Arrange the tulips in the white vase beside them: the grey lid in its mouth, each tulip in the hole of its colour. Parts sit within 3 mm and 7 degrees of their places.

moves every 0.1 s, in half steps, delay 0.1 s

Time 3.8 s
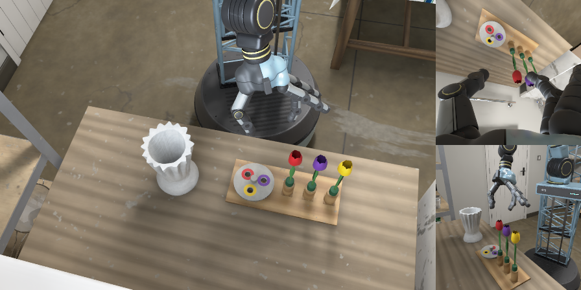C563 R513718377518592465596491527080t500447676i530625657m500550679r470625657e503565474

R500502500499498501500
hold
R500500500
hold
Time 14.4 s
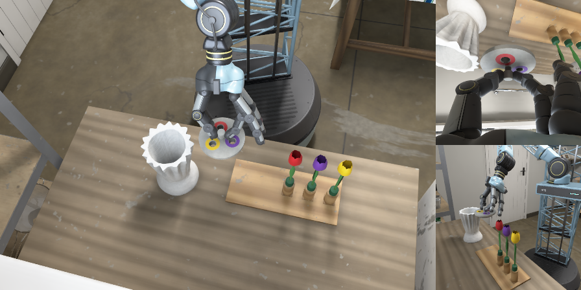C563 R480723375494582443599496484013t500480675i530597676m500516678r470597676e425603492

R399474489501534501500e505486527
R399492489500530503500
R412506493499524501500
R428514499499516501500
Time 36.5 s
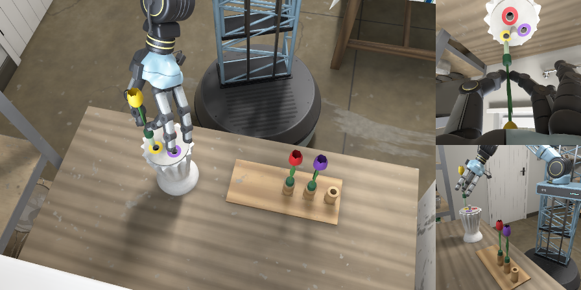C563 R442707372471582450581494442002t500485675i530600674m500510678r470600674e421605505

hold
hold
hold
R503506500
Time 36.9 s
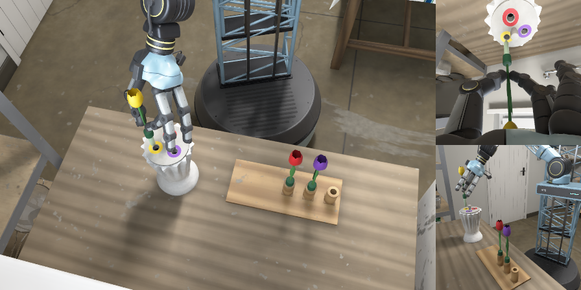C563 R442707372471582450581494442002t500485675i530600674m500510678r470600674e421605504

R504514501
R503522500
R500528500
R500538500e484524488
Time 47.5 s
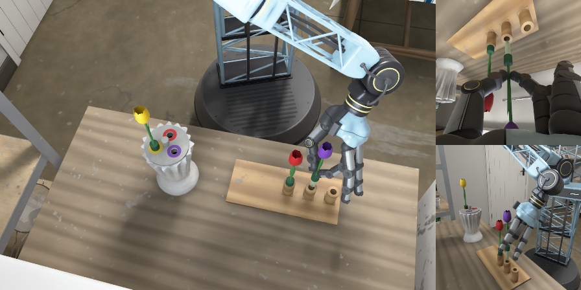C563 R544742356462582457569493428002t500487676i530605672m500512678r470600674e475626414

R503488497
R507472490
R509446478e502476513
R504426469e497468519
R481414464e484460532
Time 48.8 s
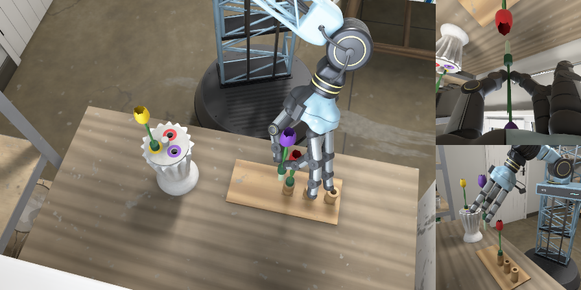C563 R514708348462582457568493427002t500487676i530605672m500512678r470600674e453606443

R388478528e440478583
R390482532e444482585
R390486535501502501500e446486586
R390490540e449488586
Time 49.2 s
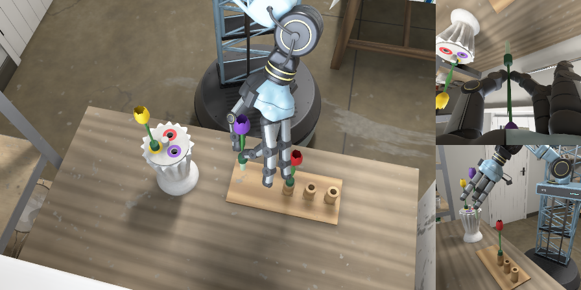C563 R492704354461582457567493426002t500487676i530605672m500512678r470600674e441602461

R390496540500504500500e453492587
R392500544e454494588
R394504544e459500587
R406510541500502503500e462504574
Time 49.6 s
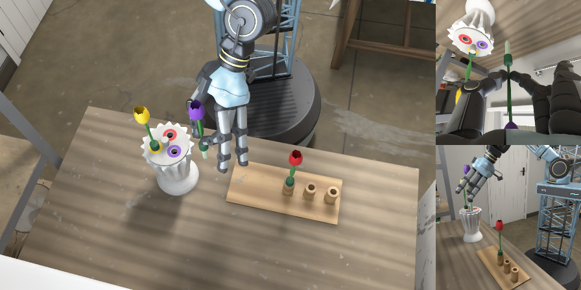C563 R470703363461582458566493425002t500487676i530605672m500512678r470600674e431601479

R421516533
R446516521
R468514511
R486510503
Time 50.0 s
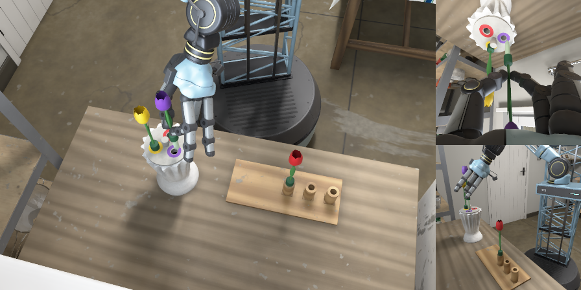C563 R455706369460582458566494425002t500487676i530605672m500512678r470600674e427602487

hold
hold
hold
hold
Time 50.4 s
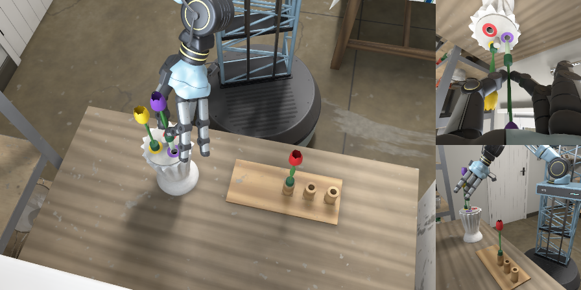C563 R454707369460582458565494425002t500487676i530605672m500512678r470600674e427602487

R499506499501500499500
R499514499
R500524497
R501528499e489518485
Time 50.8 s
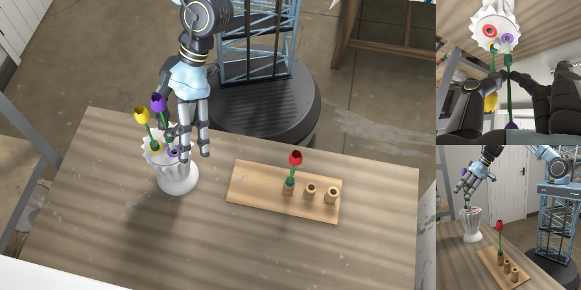C563 R454709369460582459565494425002t500487676i530605672m500512678r470600674e426603486

R501536499e486524482
R500546500e485528481
R500550500e488528478
R501548501e488526481
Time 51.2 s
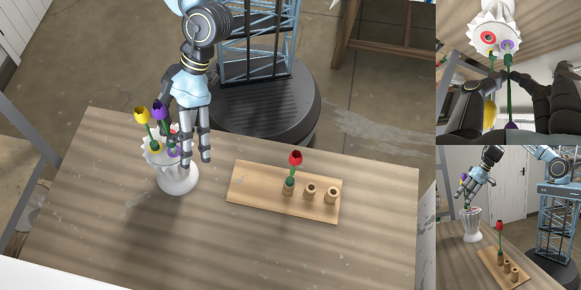C563 R454717369460582459565494425002t500487676i530605672m500512678r470600674e423609482

R501536501e491520483
R500522500e495514490
R500508500
hold
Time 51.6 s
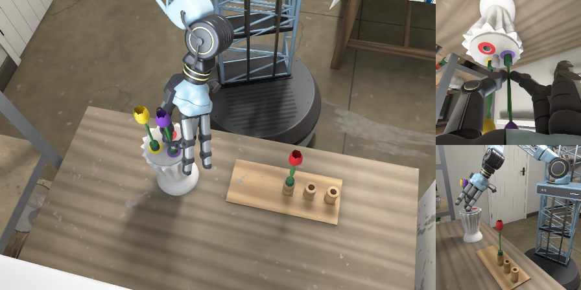C563 R454723369460582459565494425002t500487676i530605672m500512678r470600674e422612480

hold
Ri500505497m500495498
R500502500t500501500i500502499m500498500
Rt500499500i500501500m500501500
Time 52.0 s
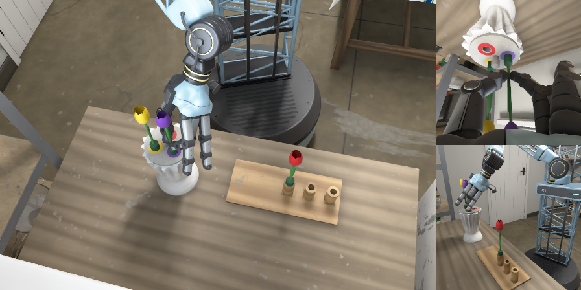C563 R454724369460582459565494425002t500487676i530607671m500512678r470600674e422612480

hold
Rt500499500i500499501m500501500
Rt500499500i500498501m500501500
Rt500496500i500499501m500503500r500502499
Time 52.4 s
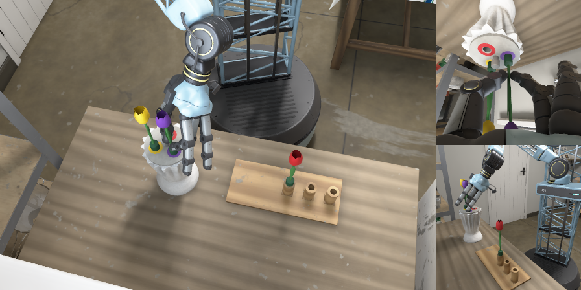C563 R454724369460582459565494425005t500486676i530605672m500514678r470600674e422612480

Rt500491500i500507495m500507500r500509495
Ri500513491r500516490
Ri500510493r500516489
Ri500510492r500515489
Rt500499500i500507494r500511492
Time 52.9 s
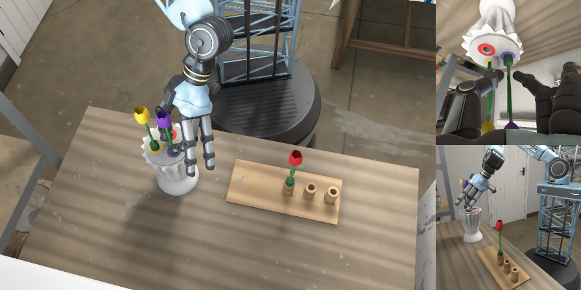C563 R454724369460582459565494425019t500478676i530616665m500520678r470615665e422612480

hold
Ri500509492r500504497
hold
Ri500505496
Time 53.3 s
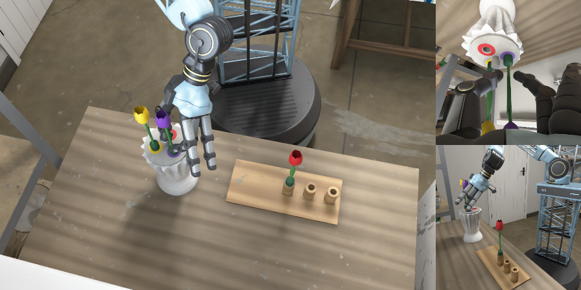C563 R454724369460582459565494425020t500477676i530620661m500521678r470624657e422612480

Ri500505496
Ri500503497
Ri500501499
Ri500501499
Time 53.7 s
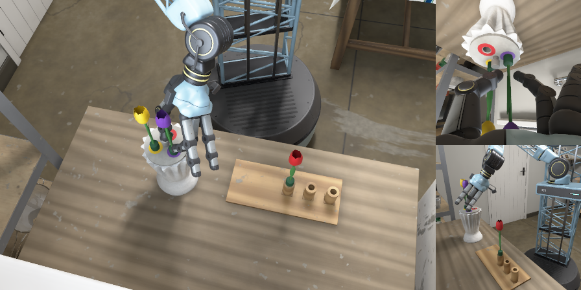C563 R454724369460582459565494425020t500477676i530624658m500521678r470625657e422612480

R506498505i500503498
R515496513
R534494525500498500500i500501498
R555492537e513482498
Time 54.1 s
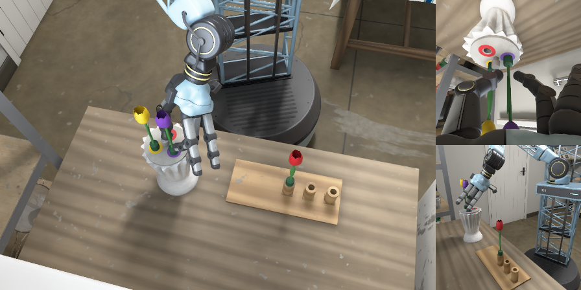C563 R456723371460582459565494425020t500477676i530624657m500521678r470625657e423610480

R581490545501494501500e517480491
R598490544501490501500i500501500e522478482
R608492542500488500500i500500501e529478475
R612494537501486499500i500500501e533480467
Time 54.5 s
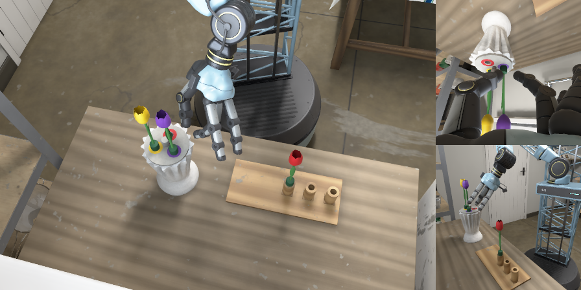C563 R472721379462582457569494428020t500477676i530625656m500521678r470625657e427606477

R612494535501484499500i500499501e535484459
R613496530501484499500e536488452
R616502525500482500500t500502499m500498499e540496439
R616512519500482500500t500505498i500499501m500494498r500498502e543504426
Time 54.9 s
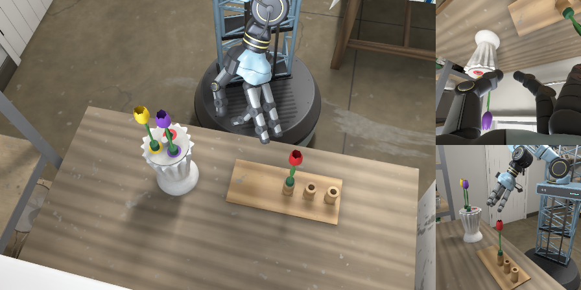C563 R495720386467582453577494436020t500477676i530624658m500521678r470625657e435603467

R612524513501482499500t500501500i500501499m500499500r500500499e547514416
R609538505501482499500t500503499i500499500m500496499r500498501e548526403
R603552497501482499500t500503499i500495504m500496499r500495504e551544394
R594564486500484500500t500499501i500503497m500501501r500505496e550556392
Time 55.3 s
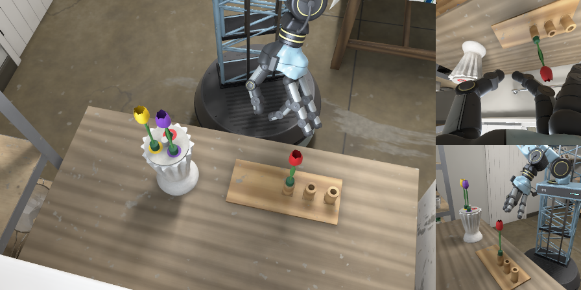C563 R518726388473582449584494446014t500480675i530621660m500517677r470620661e445608448

R581574474500484500500i500503497r500508493e546568396
R565582459501486499500t500498501i500507493e538576408
R541580446501486499500i500503497r500504496e524574430
R518572438500488500500i500503497m500501500e506566452
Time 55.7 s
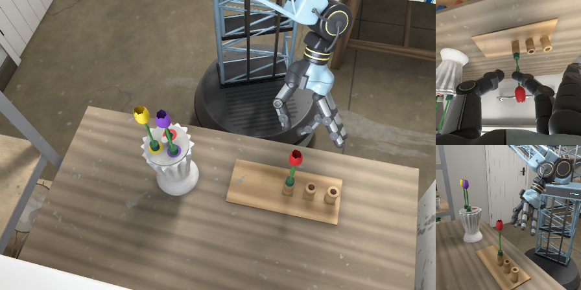C563 R534741381478582447589495455016t500479676i530619662m500518678r470625657e454623429

R500552443499492499500e495550473
R492532458i500507494e490532488
R490514475499498499500
Ri500507494
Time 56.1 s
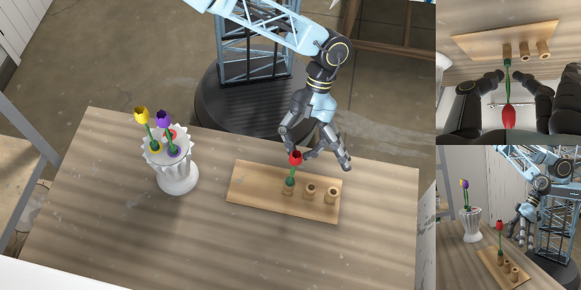C563 R534751371481582446591495459016t500479676i530619662m500519678r470625657e453630424

R497502497
hold
hold
hold
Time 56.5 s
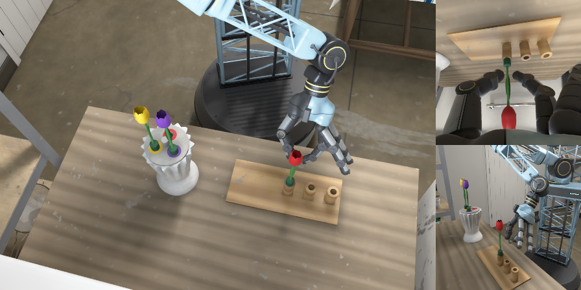C563 R534752370481582446591494460016t500479676i530625657m500519678r470625657e453630425

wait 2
R497502494
R494508486
R488516475
R486520465
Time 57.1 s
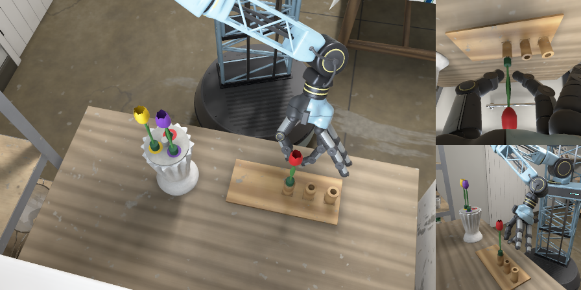C563 R533753368481582446591494460016t500479676i530625657m500519678r470625657e452631424

R484520464
R486518468t500502500m500499500e491520498
R489512476t500505500m500495500
R494508483
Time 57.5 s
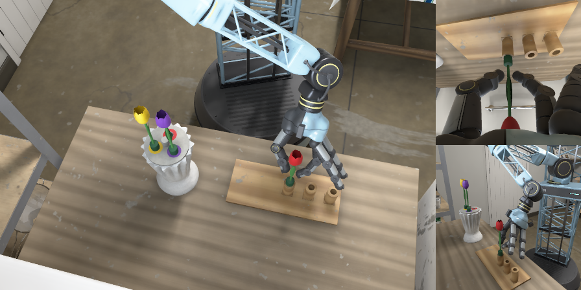C563 R530757361481582446591494460014t500480676i530625657m500518678r470625657e451635424

Rt500505500m500495500
R500502497t500505500m500495500
Rt500505500m500495500
Rt500505500m500495500
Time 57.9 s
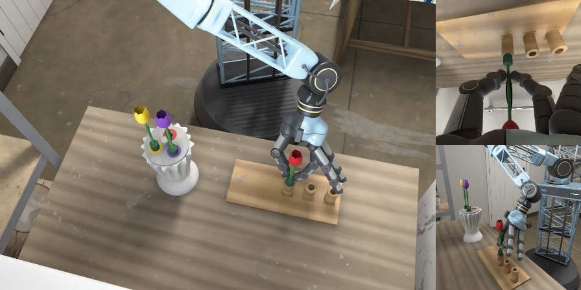C563 R529758360481582446591494460004t500486676i530625657m500513678r470625657e451635424

Rt500501499m500497498r500499501
Rt500504498i500497503m500493496r500495505
Ri500492506m500492496r500493506
Rt500505498i500491508m500492497r500493506
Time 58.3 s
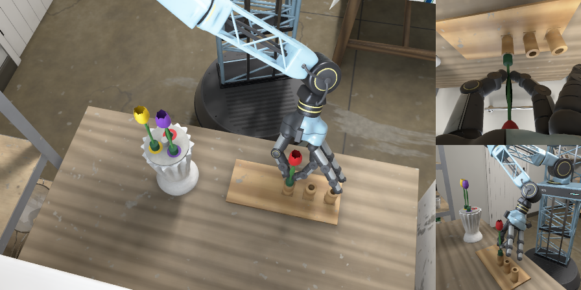C563 R529758360481582446591494460002t500486676i530622660m500511678r470622660e451635424

Rt500505498i500492506r500492506
Ri500492506r500492506
Ri500492506r500492506
Ri500492505r500492505
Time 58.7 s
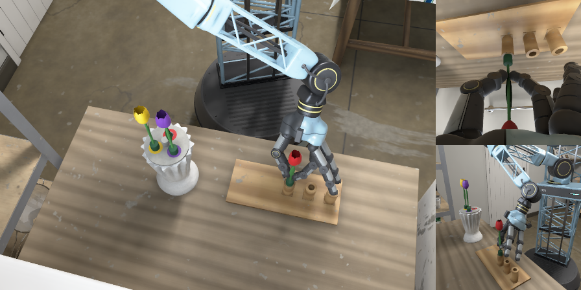C563 R529758360481582446591494460002t500486676i530612667m500511678r470612667e451635424

Rr500493504
R500492500
R500478500i500496502r500494503
R500456500i500495502r500494503
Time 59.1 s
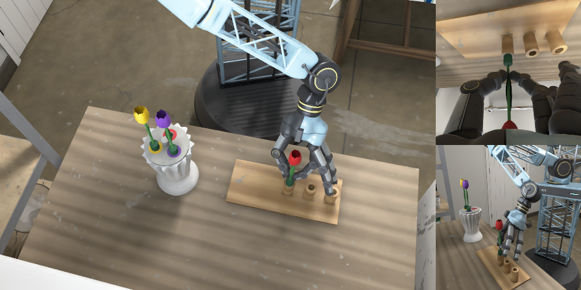C563 R529756360481582446591494460002t500486676i530606671m500511678r470605671e451634424

R501436501e497452527
R500430500i500496502e497450530
R500444500e498460526
R499466499e501474517
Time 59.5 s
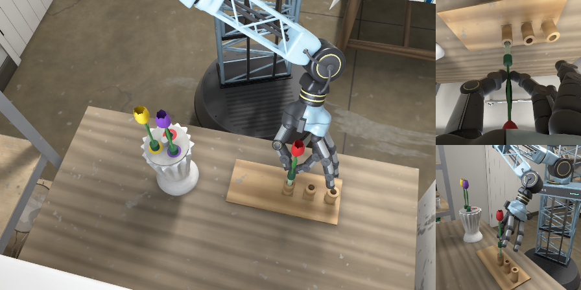C563 R529743360481582446591494460001t500486676i530600673m500511678r470600673e451624430

R500486500
hold
hold
R490494502
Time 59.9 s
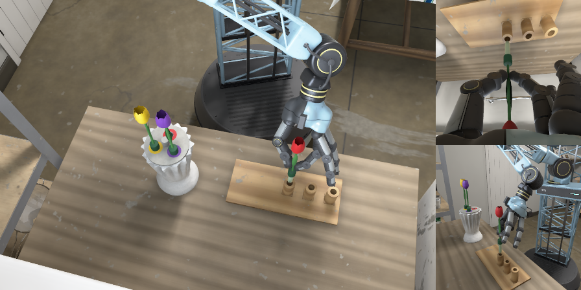C563 R529742360481582446591494460001t500486676i530600674m500511678r470600674e451623431

R476486505
R451470512
R431458519e454460571
R415446522e446452592
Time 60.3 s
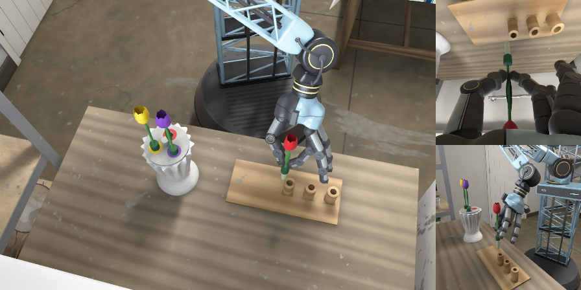C563 R521736362481582446591494460001t500486676i530600674m500511678r470600674e445617440

R409440522e448448604
R408436524e456442614
R409436525e464444616
R408436527e470448619
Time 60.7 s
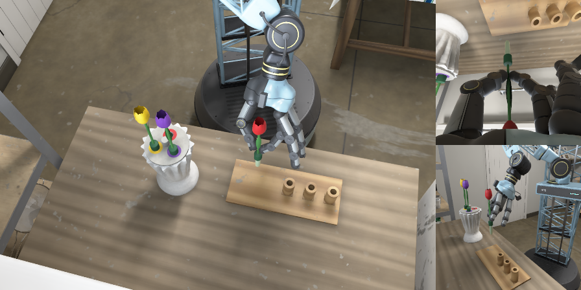C563 R502724367481582446591494460001t500486676i530600674m500511678r470600674e436606462

R408438527e474454620
R405442527500502500500e478460618
R404446528e483466617
R399454530e485474614
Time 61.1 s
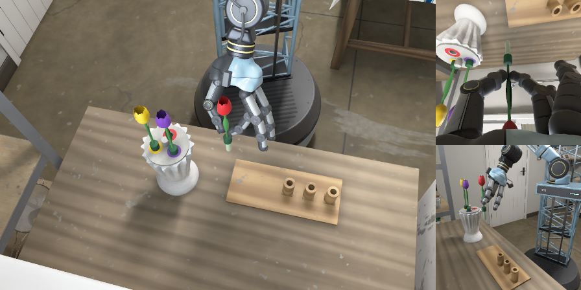C563 R483712373481582446591494459001t500486676i530600674m500511678r470600674e431598487

R397460530e484484610
R394470530e483494604
R395478529e484502594
R406492525e483508574
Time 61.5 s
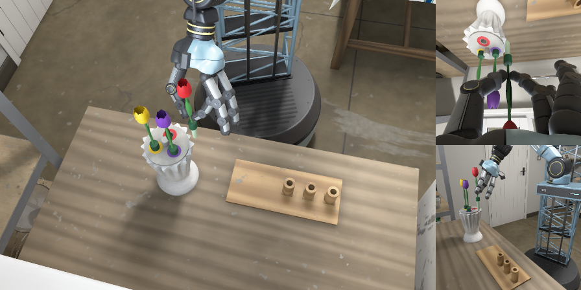C563 R462706379481582446591494459001t500486676i530600674m500511678r470600674e428596508

R424502518e484512550
R448512507
R470514500
R489510498
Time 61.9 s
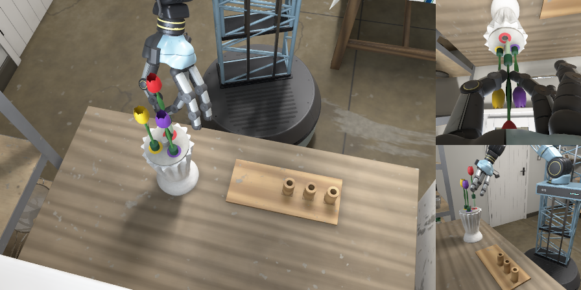C563 R451707382482582446591494459001t500486676i530600674m500511678r470600674e425599515

hold
hold
hold
hold
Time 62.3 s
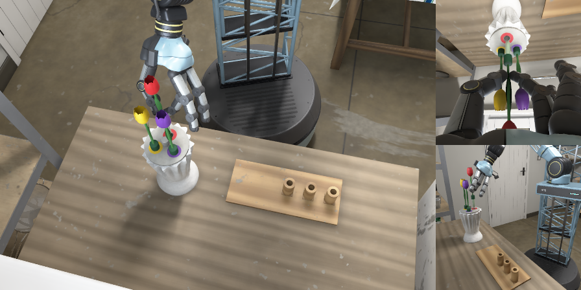C563 R450707381481582446591494459001t500486676i530600674m500511678r470600674e425599515

R501506501
R501514501500500503500
R501522501
R503528500500500503500
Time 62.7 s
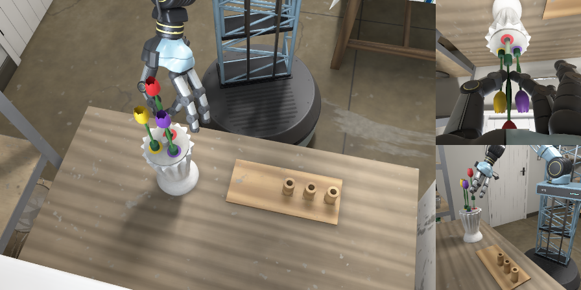C563 R450710382480582446591495459001t500486676i530600674m500511678r470600674e424599513

R503536500501500501500e484522480
R501546499t500506498m500494498e478530477
R499548499e476534478
R500542500e479530481
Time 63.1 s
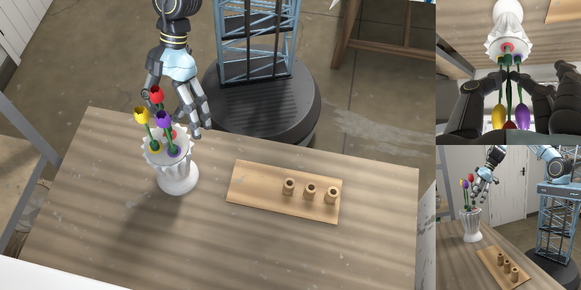C563 R450719381480582447591496459001t500487676i530600674m500511678r470600674e420605509

R500532503
R500520503
R500510500
hold
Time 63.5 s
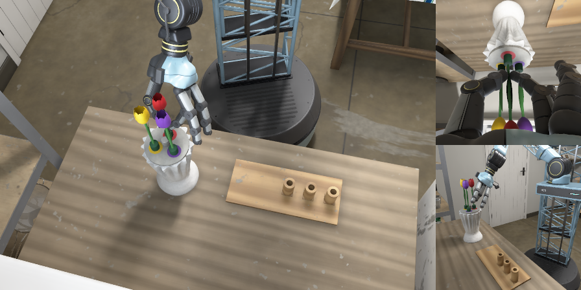C563 R450723382480582447591496459001t500487676i530600674m500512678r470600674e418608507

hold
hold
Rt500502499m500496499
Rt500501500m500499500
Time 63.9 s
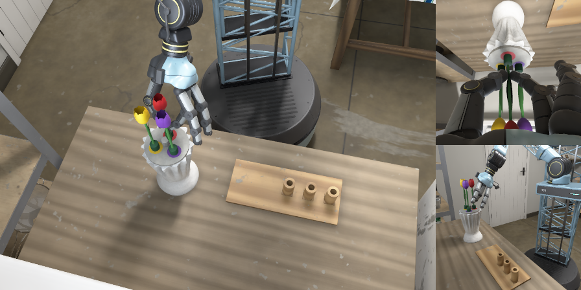C563 R450723382480582447591496459002t500487676i530600674m500512678r470600674e418608507

Rt500499500m500501500
Rt500499500
Rt500499500m500501500
Rt500498500m500501500
Rt500494500i500502499m500505500r500502499
Rt500491500i500513492m500508500r500513493
Rt500493500i500518489m500506500r500516490
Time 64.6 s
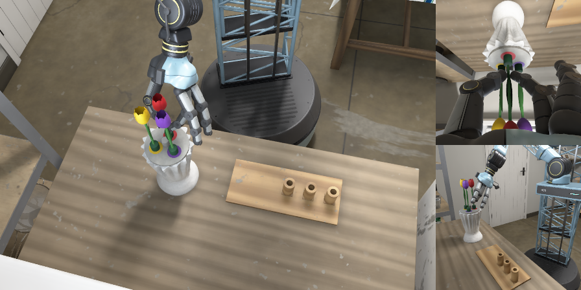C563 R450723382480582447591496459009t500483676i530600673m500515678r470601673e418608507

Ri500519488m500504500r500516489
Ri500513491r500513490
Ri500508493r500510492
hold
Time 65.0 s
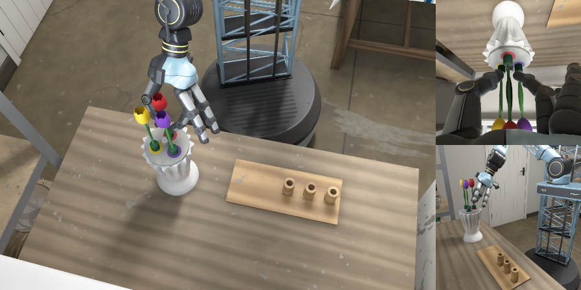C563 R450723382480582447591496459020t500478676i530621660m500520678r470620661e418608507

Ri500502498
Ri500505496
Ri500505496r500501499
R503498506i500504496
